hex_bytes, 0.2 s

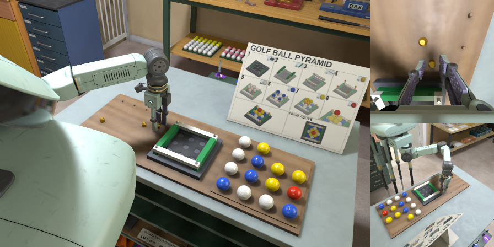R -72 670 802, 0 100 0, 46 0 89, 33. Base. Camera 703, 3 64 77, 100 -4 0

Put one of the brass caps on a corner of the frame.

80B808805800800800B9A800800800
